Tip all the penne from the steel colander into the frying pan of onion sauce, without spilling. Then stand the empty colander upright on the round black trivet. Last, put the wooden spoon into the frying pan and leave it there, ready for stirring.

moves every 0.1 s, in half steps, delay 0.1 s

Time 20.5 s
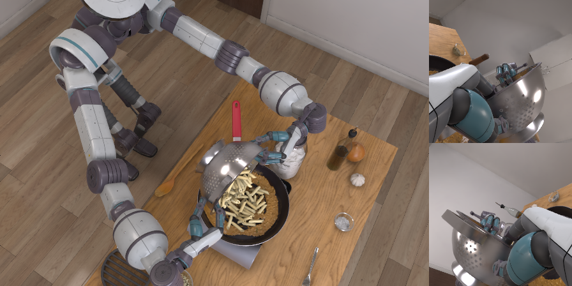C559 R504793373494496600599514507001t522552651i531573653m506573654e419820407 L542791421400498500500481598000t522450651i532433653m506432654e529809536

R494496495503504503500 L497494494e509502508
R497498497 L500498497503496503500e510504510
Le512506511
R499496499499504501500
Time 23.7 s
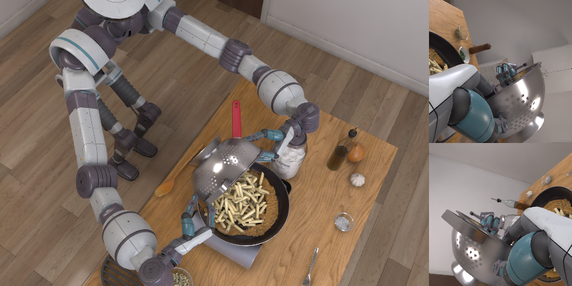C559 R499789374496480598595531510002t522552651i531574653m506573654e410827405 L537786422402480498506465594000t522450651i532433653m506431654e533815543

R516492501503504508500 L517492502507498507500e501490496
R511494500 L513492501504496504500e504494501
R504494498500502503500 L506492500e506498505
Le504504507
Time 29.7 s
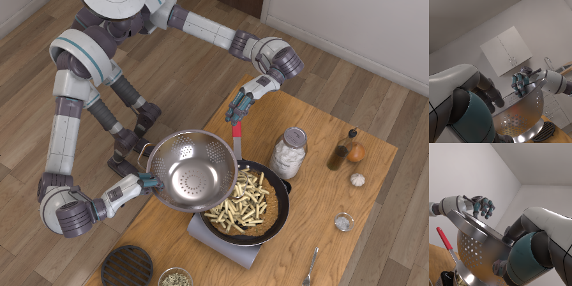C559 R460791381565569531563428529001t524551651i531574653m506571653e360855410 L528778446456574449545567559053t521478653i530405655m506405654e546826574

R415504453503526497500 L511498573501488501500i500501500
R416504452501526499500 L507500551500492500500
R418508450500526497500 L504502528
R421512450500526497500 L500502511
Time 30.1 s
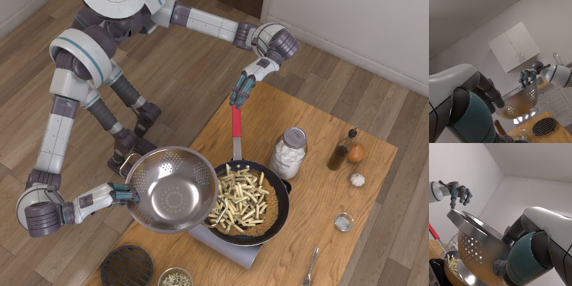C559 R445792372569569520567428518001t524551651i531574653m506571653e351858414 L530777458460574446540568562052t522478653i530406655m506406654e549828585

R425518451501526499500 L502498504501500501500
R426524453501524499500
R429530453500522497500
R431536451500520497500 L499500501
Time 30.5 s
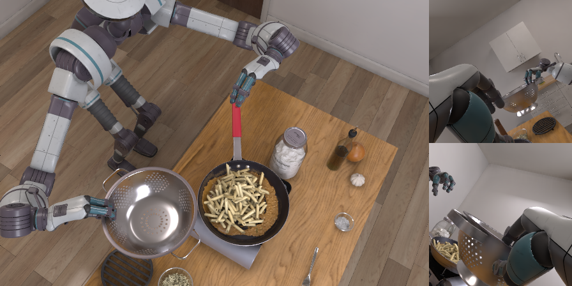C559 R427797360572569506569428504000t524551651i531574653m506571653e343864419 L530778460460574446539568562052t522478653i530406655m506406654e549829586

R433542451500520497500
R436544454500520497500
R439544457499520499500
R448548462499516499500
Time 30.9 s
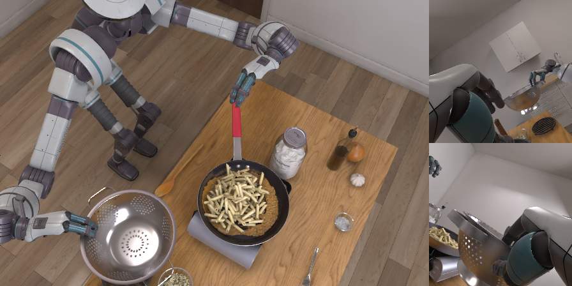C559 R415805351572569497569428495000t524551651i531574653m506571653e340868423 L530778460460574446539568562052t522478653i530406655m506406654e549829586

R458554469500514497500
R472560480500510497500
R484566488
R493568493497502497500
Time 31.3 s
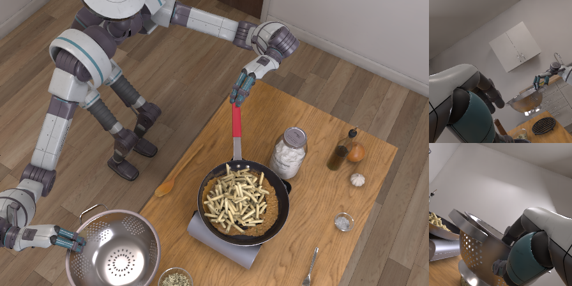C559 R406816344571569490568428487000t524551651i531574653m506570652e339875428 L530778460460574446539568562052t522478653i530406655m506406654e549829586

R499568499
R500558503
R499544501
R499530501500500497500
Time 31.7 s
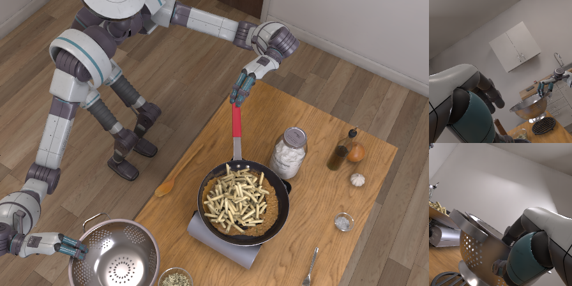C559 R405832343571569489568428487000t524551651i531574653m506570652e340883435 L530778460460574446539567563052t522478653i530406655m506406654e549829586

R499518501
R499506501
hold
R500498500497500494500
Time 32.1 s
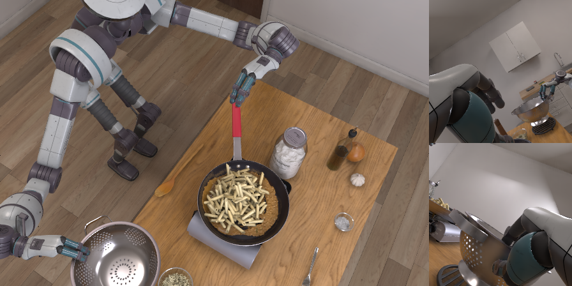C559 R405836343571570489568428487000t524551651i531574653m506570652e341885436 L530778460460574446539567563052t522478653i530406655m506406654e549829586

hold
hold
R500496503
R500498506497498497500
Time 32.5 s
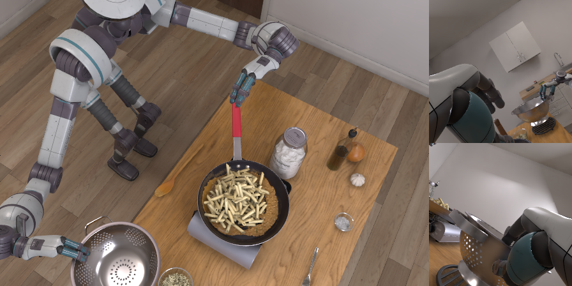C559 R405836343572569489568428487000t524551651i531574653m506570652e341885436 L530778460460574446539567563052t522478653i530406655m506406654e549829586

R500502508
R502504510497500500500
R503504511
R503502511496500499500
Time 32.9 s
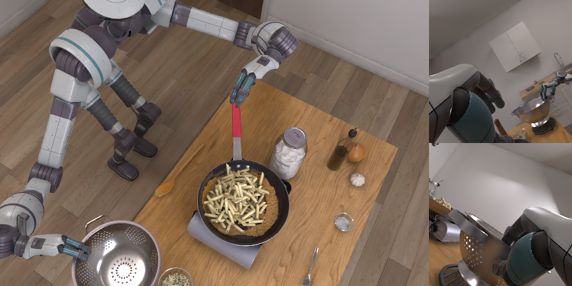C559 R405837344571570488569428489000t524551651i531574653m506570652e341886437 L530778460460574446539567563052t522478653i530406655m506406654e549829586

R502502510
R503504508499500499500
R503504508499500499500
R503504511497500500500
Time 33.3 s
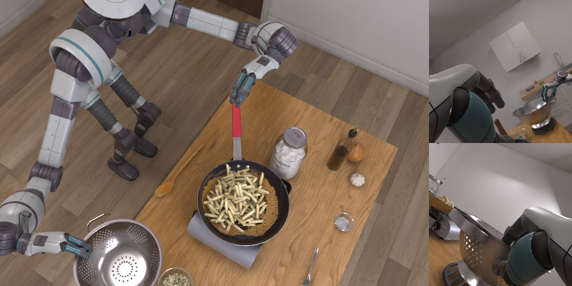C559 R406838346570571487570429489000t524551651i531574653m506570652e340887438 L530778460460574446539568563052t522478653i530406655m506406654e549829586

R503504511
R503504511496500499500
R502504510
R502504507499500499500
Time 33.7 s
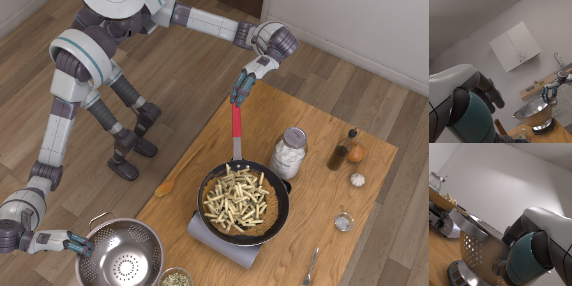C559 R407840348568572486571431490000t524551651i531574653m506570653e340888439 L530778460460574446539568562052t522478653i530406655m506406654e549829586

R500504503
R499504501
R499506501
R499506501
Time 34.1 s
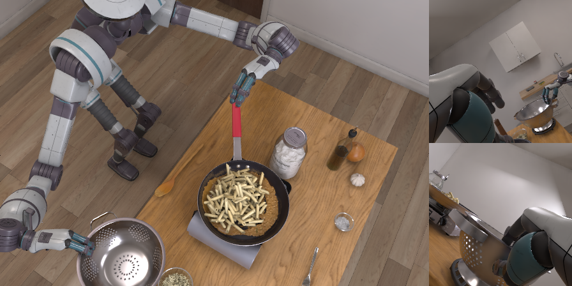C559 R407841349567573486572431490000t524551651i531574653m506570652e340889440 L530778460460574446539568563052t522478653i530406655m506406654e549829586

R500506500
R500506500
R500508500
R500498500
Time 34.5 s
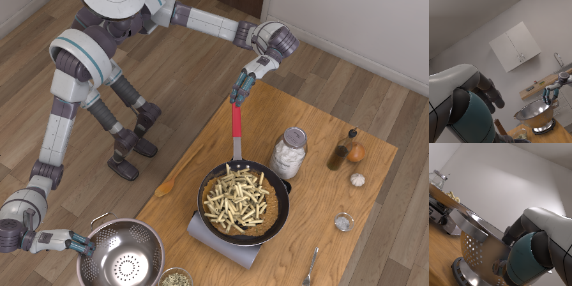C559 R407843349568572486572431491000t524552651i531574653m506570652e340890441 L530778460460574446539568562052t522478653i530406655m506406654e549829586

hold
hold
hold
hold
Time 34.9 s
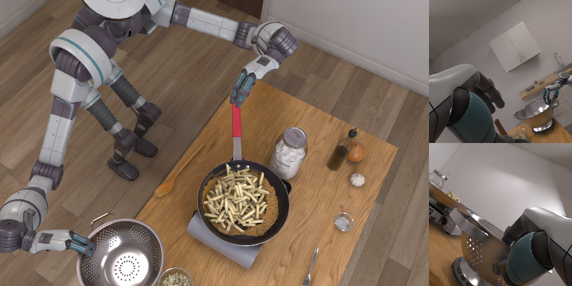C559 R407843349568572486572431490000t524552651i531574653m506570652e340890441 L530778460460574446539567563052t522478653i530406655m506406654e549829586

hold
hold
Lt500503501i499495501m500504498
Lt500513502i497484502m500520487
Lt500525501i494473500m501536464
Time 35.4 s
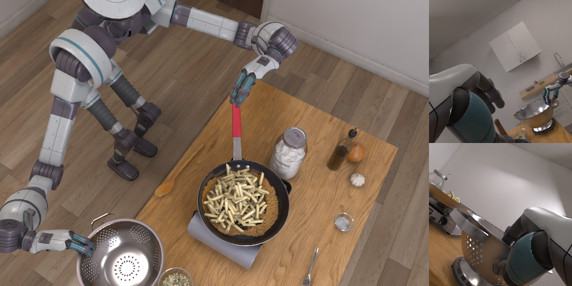C559 R407843349568572486572431490000t524552651i531574653m506570652e340890441 L530778460460574446539568563053t521479653i530405655m506407654e549829586

Lt500530498i493474497m502532452
Lt500522497i495482496m502517457
hold
Lt500504499m501501490
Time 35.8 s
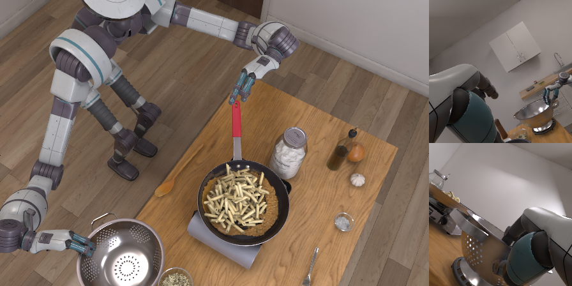C559 R407843349568572486572431490000t524552651i531574653m506570652e340890441 L530778460460574446539568562080t521510653i522374654m508445604e549829586

Lm500500496
Lm500500498
R500498500500500500500t503524489i500491497m500490495 Lt500499500i499508502
Rt501509496i500496499m500496498 L494500500501496501500t500496501i499512502
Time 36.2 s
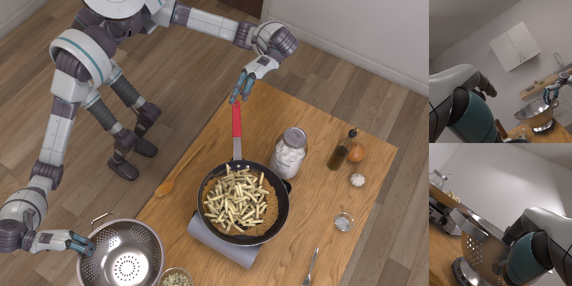C559 R407843349567572486572431490000t524552651i531574653m506570652e340889441 L530778460460574446539568562085t521514652i522371653m508445593e549829586

Rt500499500i500501500m501500500 L489500500504492504500t500493501i500513501
R499500501m501500500 L479500499507486507500t500490501i500511500
Rm500501500 L470502497512480511500t500489501i500510500
R499502501499500499500t500499500i500500499 L457502496516470515500t500489500i500510499
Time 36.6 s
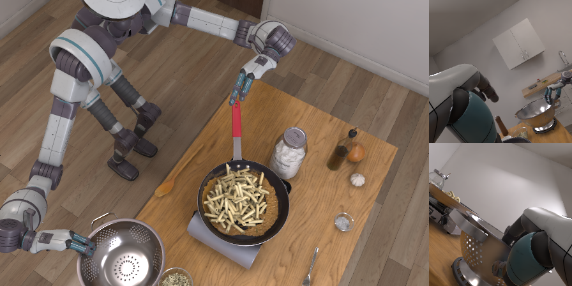C559 R407842349567573486572432490003t524550651i531576654m507572653e340889441 L528778460461574446534566567070t522506653i521386654m509445593e549828589

Rt500498500i500501500m500502500 L449502496520464519500t500490500i501511493
R497494500t499490501i500506500m500507500 L443502496522460521500t500490500i502510488
R494488500t498482502i499513501m499512501 L440504496522458521500t500491498i502509484
R490474502t498481502i499515501m499513501 L442506495523458519500t501490491i502509488
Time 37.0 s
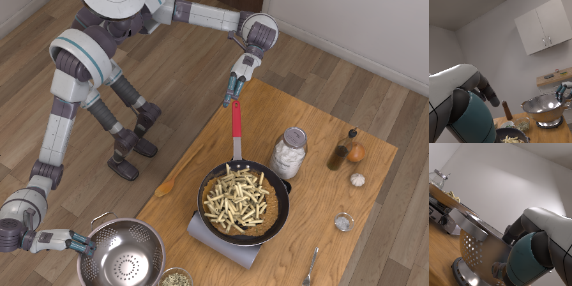C559 R407842349567573486572431491010t524547651i531578654m507575653e340889441 L519779459464577448508558581049t522493653i523402647m509445593e551821597

R487462505t498484501i499513501m500512501 L443512496523460519500t502490485i501504493
R480448506t499488500i500510500m500511500 L445526497522460521500t502490482i501503497
R476444508i500505500m500507500 L448546500520462519500t501491488i500503499e500462497
R468446511i500501500m500503500 L451568503522464518500t500496494
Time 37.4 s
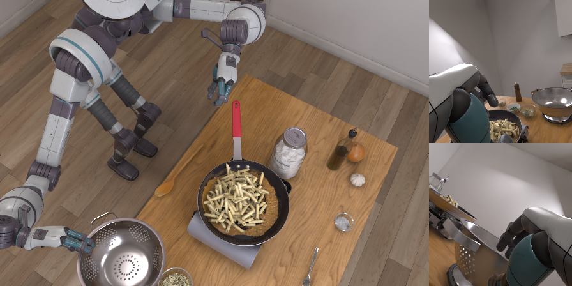C559 R404833350567572486572431491050t521524653i530597655m506593654e337885437 L506783458468581451471541587029t524477636i525410635m509445593e553808600

R457456514 L455584507520466516500t500498498
R445468520i500498500 L456600508519466518500t500499500
R437476523i500497500 L456608508520468516500t500498500
R438486525 L456610508520468516500t500499500i500501500e498524473
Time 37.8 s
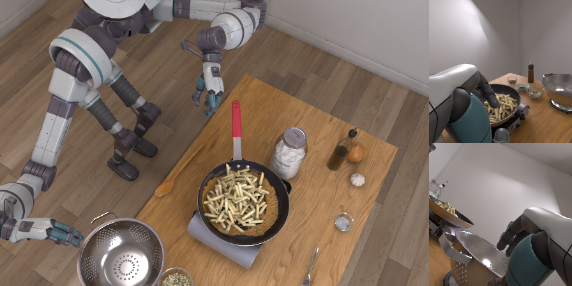C559 R394825353567572486572431491053t521522653i530596655m506594654e333882437 L497802460469584455446524581024t524473633i525412635m509445593e552811597

R445490520 L458610510519468515500t500497499i500503499m500500498e495524468
R459494514 L462608508517470514500t500499500i500500501m500501500e495530468
R475496509 L469606504516474512500e492536465
R490500505 L480602498514480511500i500498501m500500501e491542469
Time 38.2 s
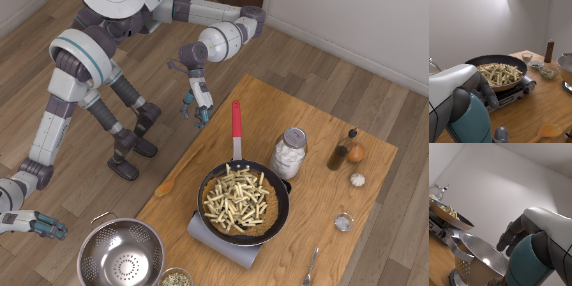C559 R384822357568572485572431491052t521522653i530594655m506594654e331882438 L489821462470586458430510570021t524471633i525414635m509446592e551816593

R496500502 L489596495512486508500e491546478
L501590490507490504500e491546489
R500500500 L508584486e492546500
L514582483e490548505
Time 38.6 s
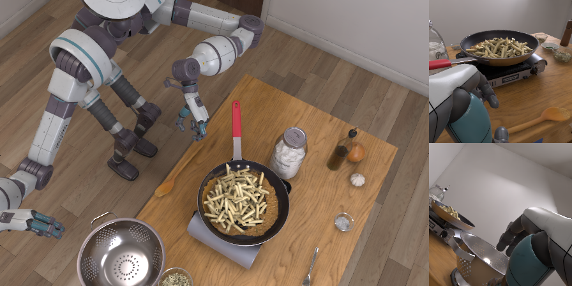C559 R383822358567572486572431491052t521522653i530594655m506594654e330882439 L487842461469587461421500562022t524471633i525412636m509446593e550825588

L515578481e492548509
L515568484e492540506
L511556488e492528503
L508538491e494522503
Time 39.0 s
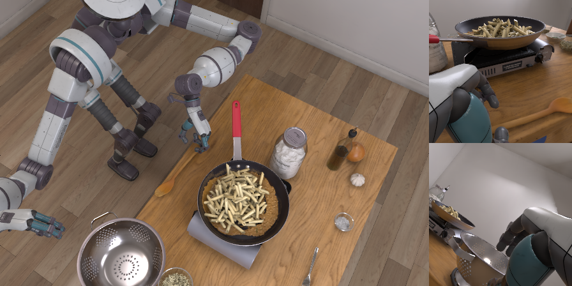C559 R383823358567573486572431491052t521522653i530594655m506594654e330882439 L489858457469587461421500562022t524471633i525412636m509446593e548835589

L505524494
L503512497500500500500
hold
hold
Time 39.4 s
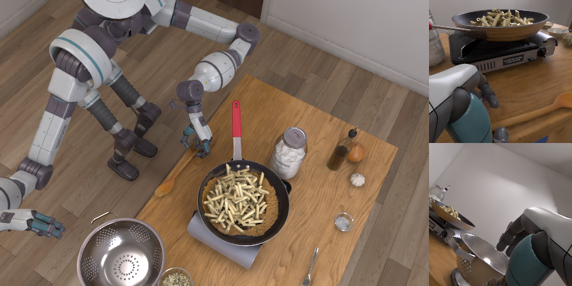C559 R383823358567573486572431491052t521522653i530594655m506594654e330882439 L490864456469587461421500562022t524471633i525412636m509446593e547838590

hold
hold
hold
R500502500
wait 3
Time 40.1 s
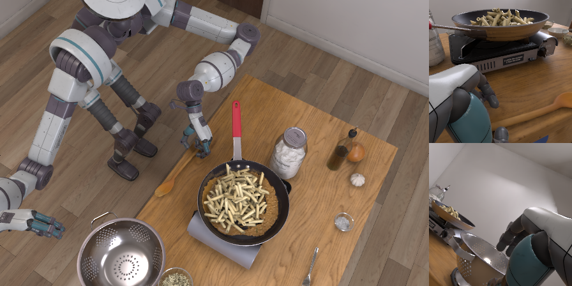C559 R383823358567573486572431491052t521522653i530594655m506594654e330882439 L490864456469587461421500562022t524471633i525412636m509446593e547838590

L500502500
L501506499
L501510499
L503510500
L503512500
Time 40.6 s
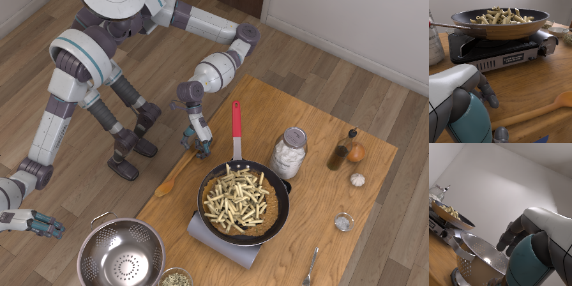C559 R383823358567573486572431491052t521522653i530594655m506594654e330882439 L490865456469587461421500562022t524471633i525412636m509446593e547839590

L503512500
L500512500
L500510500
L500510500
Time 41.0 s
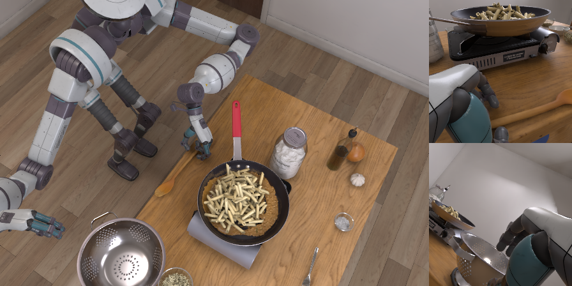C559 R383823358567573486572431491052t521522653i530594655m506594654e330882439 L491867456469587461421500562022t524471633i525412636m509446593e547841591

L501510499
L500510500
L500510500
L500510500
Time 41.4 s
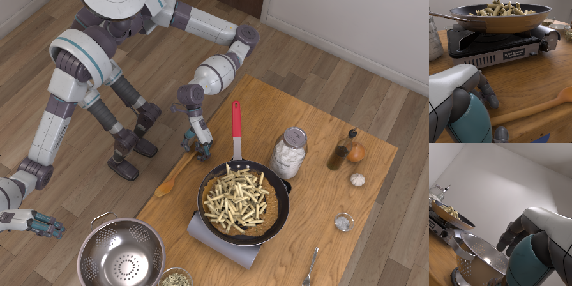C559 R383823358567573486572431491052t521522653i530594655m506594654e330882439 L491869456469587461421500562022t524471633i525412636m509446593e546842591

L500512500e499500501
L500512500
L500500500
hold
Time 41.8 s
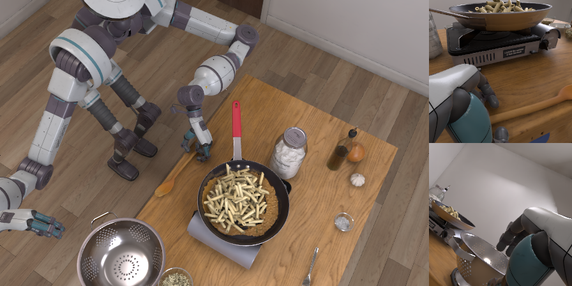C559 R383823358567572486572431491052t521522653i530594655m506594654e330882439 L491871456469587461421500562022t524471633i525412635m509446593e546842591

hold
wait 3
Lt500499500i500501499
Lt500496500i500504500
Lt500495500i500505500
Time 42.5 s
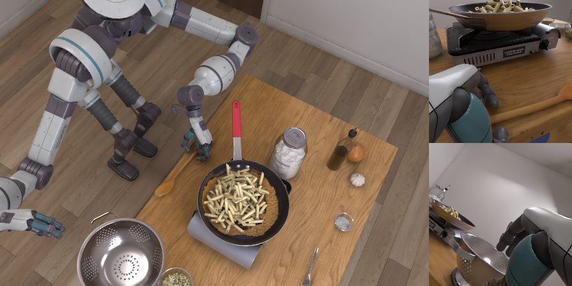C559 R383823358567573486572431491052t521522653i530594655m506594654e330882439 L491871456469587461421500562022t524471633i525413635m509446593e546842591

Li500505500
Li501505500
Li501505500
Lt500498500i501505500
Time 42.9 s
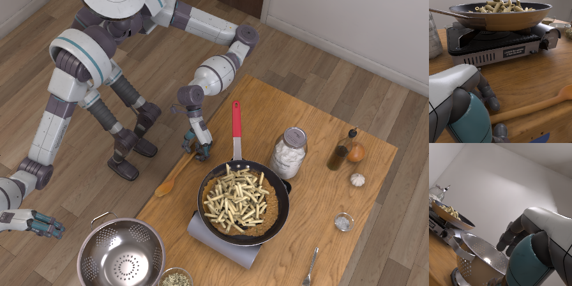C559 R383823358567573486572431491052t521522653i530594655m506594654e330882439 L491871456469587461421500562014t524466633i526419635m509446593e546842591

Lt500497500i500505500
Lt500496500i500505500
Lt500496500i501505500
Lt500497500i501505500
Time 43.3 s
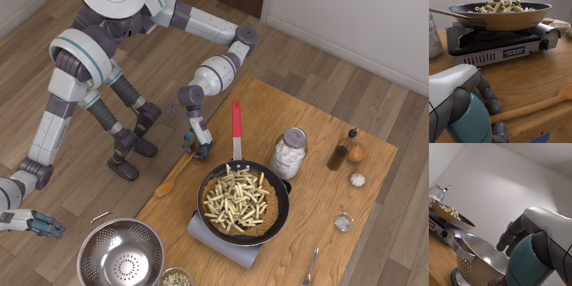C559 R383823358567573486572431491052t521522653i530594655m506594654e330882439 L491871456469587461421500562007t524463633i527425635m509446593e546842591

L501502501t500497500i501505500
Lt500496500i500505500
Lt499496500i500505500
Lt499500500i500501500
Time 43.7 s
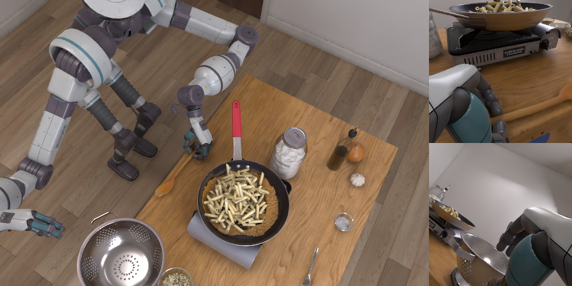C559 R383823358567573486572431491052t521522653i530594655m506594654e330882439 L491871456469587461421500562001t525460633i527431636m509446593e546842592

Lt500498498i501503498m500500498
Lt500495497i501505496m500501496
Lt500493497i501506496
Lt500495498i501505497m500500496
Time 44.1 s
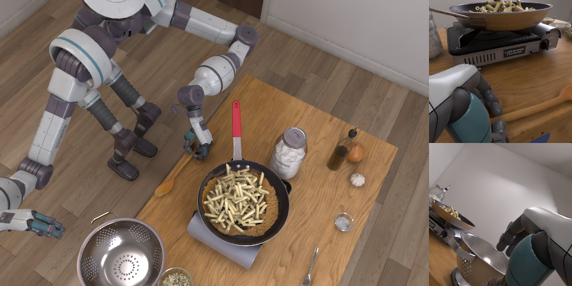C559 R383823358567573486572431491052t521522653i530594655m506594654e330882439 L491871456469587461421500562000t525459633i527431635m509446590e546842592

Lt500494498m500500496
Li501506497m500500496
Lm500500496
Lm500500496
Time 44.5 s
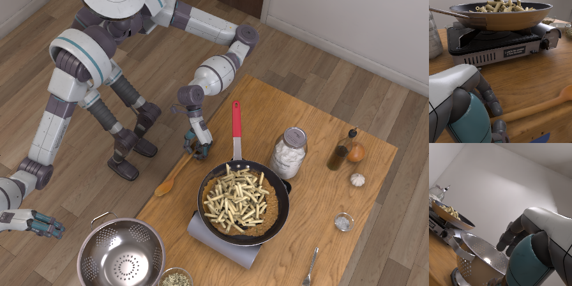C559 R383823358567573486572431491052t521522653i530594655m506594654e330882439 L491871456469587461421500562000t524459633i527431635m509446585e546842592

L500500500
L500498500m500500496
L500496500
L499488499t501493498i501507497m500499498
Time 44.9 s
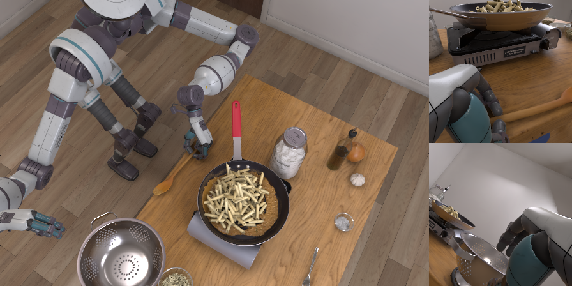C559 R383823358567573486572431491052t521522653i530594655m506594654e330882439 L491871456469587461421500562000t524459633i527431635m509446581e546842592

L500476500t502495498i501505498m500498498
L501456499t501496499i500503499m500499500
L503436500e510460490
L503414500m500500502e514444488
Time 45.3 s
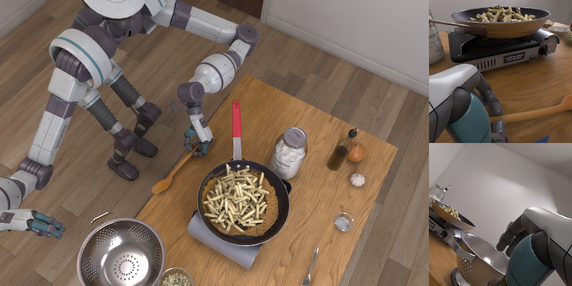C559 R383823358567573486572431491052t521522653i530594655m506594654e330882439 L491864456469587461421500562001t524459633i527431636m509445579e547840591

L504398501i501504498m500500502e512436484
L504390501e511434483
L506388500t501495498i501505497e509432484
L511392497499500499500m500500499e507434484
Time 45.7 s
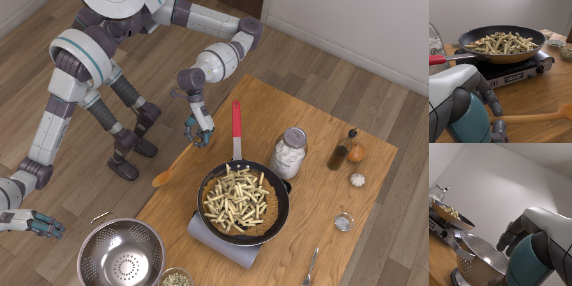C559 R383823358567573486572431491052t521522653i530594655m506594654e330882439 L492841456470587461421500562001t524459634i527431636m509445581e550824587

L521398495t502494497i501506496e505440491
L539414490500500497500t502493497m500500498e506448500
L557426483500502497500t502492497i502507496e504458504
L577440476499502499500e503470508
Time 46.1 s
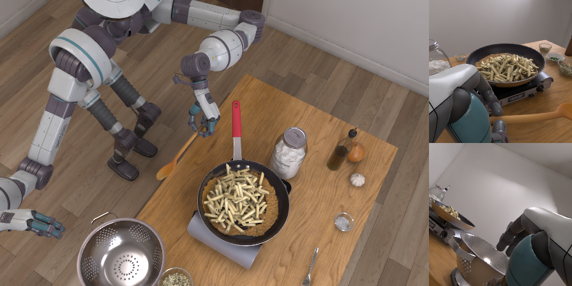C559 R383823358567573486572431491052t521522653i530594655m506594654e330882439 L500822454471588461421501562001t524459634i527431636m509445579e551813586

L590448472497502497500e503478511
L598458472e502484507
L600466470497500494500m500499500e502488504
L602474470497500494500e502490504
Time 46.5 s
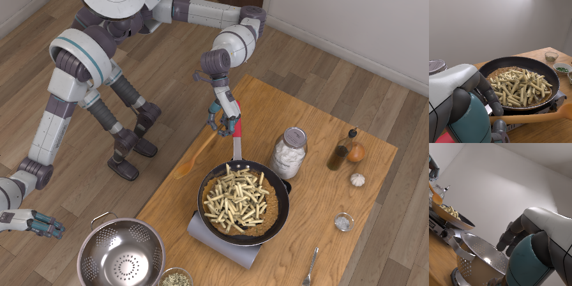C559 R383823358567573486572431491052t521522653i530594655m506594654e330882439 L519813448472588461422503563001t524459634i528431636m509444579e551809587

L605482470497500494500e500494500
L598486472496500496500e500498500
L587490475496500496500e498500493
L566494482497500494500e498502493
